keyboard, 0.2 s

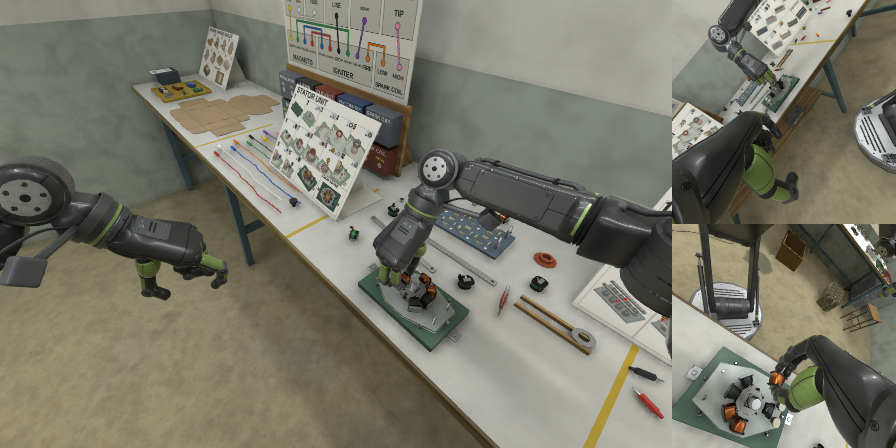R 132 466 373, 15 98 14, -77 20 -60, 19, tips 15 28 124, 24 62 125, 6 62 125, -10 43 56, -22 42 51. L -220 379 276, 0 100 -1, -96 0 -27, 37, tips 15 -11 114, 15 -83 115, 6 -43 74, -10 -40 66, -21 -39 60. Base. Head 6 41. Camera 1384, 0 66 75, 100 0 0

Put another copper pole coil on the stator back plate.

R> a3 f26 w2 x15
